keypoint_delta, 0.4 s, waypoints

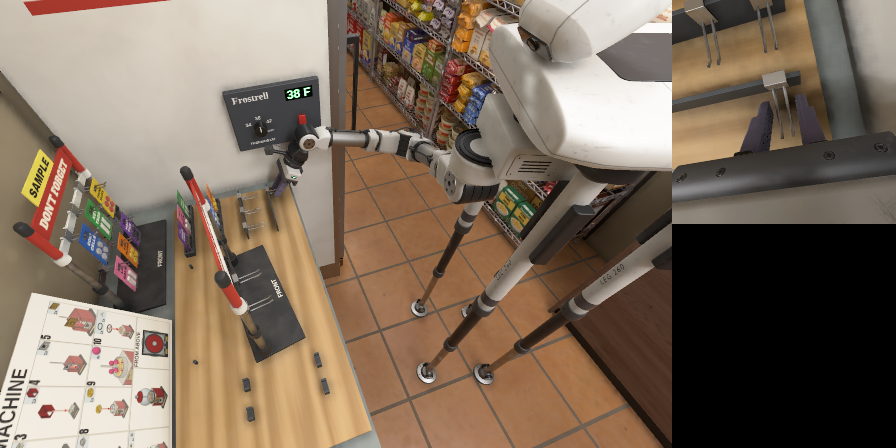R -216 765 770, -52 83 -18, -31 0 95, 28. Base. Camera 1683, -1 78 63, 100 1 0

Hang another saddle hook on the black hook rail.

R499503499491499527509499473 B500500500
